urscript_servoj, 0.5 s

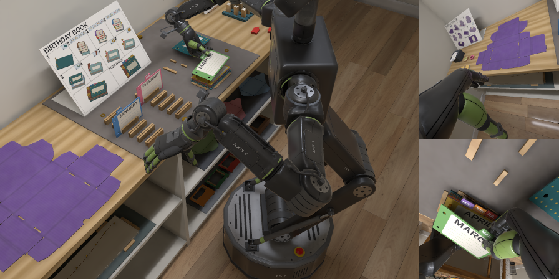R joints 88 61 -119 62 -55 104 -146, 326 -408 875, -81 57 -12, 4 -16 -99, 0, tips 16 42 124, 21 53 126, 4 52 124, -13 51 121, -28 49 109. L joints 90 88 -60 119 85 -84 31, 402 390 1098, 0 0 -100, -100 0 0, 96, tips 15 12 123, 21 -106 124, 4 -106 125, -13 -107 122, -28 -104 102. Torso joints 394. Base. Camera 274 1145 1990, 2 -69 -73, -100 -2 -2
servoj([1.5309, 1.0602, -2.0779, 1.0872, -0.9549, 1.8139, -2.5491]) # right
rq_move(255) # right
set_thumb([0.016, 0.042, 0.124]) # right
set_index([0.021, 0.053, 0.126]) # right
set_middle([0.004, 0.052, 0.124]) # right
set_ring([-0.013, 0.051, 0.121]) # right
set_little([-0.028, 0.049, 0.109]) # right
servoj([1.5667, 1.5360, -1.0516, 2.0690, 1.4900, -1.4643, 0.5374]) # left
rq_move(0) # left
set_thumb([0.015, 0.012, 0.123]) # left
set_index([0.021, -0.106, 0.124]) # left
set_middle([0.004, -0.106, 0.125]) # left
set_ring([-0.013, -0.107, 0.122]) # left
set_little([-0.028, -0.104, 0.102]) # left
set_torso([0.394])
set_base([0.000, 0.000, 0.0000])

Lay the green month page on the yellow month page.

servoj([1.5288, 1.0416, -2.0931, 1.0897, -0.9827, 1.8159, -2.4989]) # right
set_thumb([0.018, 0.073, 0.107]) # right
set_index([0.018, 0.029, 0.114]) # right
set_middle([0.005, 0.045, 0.121]) # right
set_ring([-0.012, 0.048, 0.120]) # right
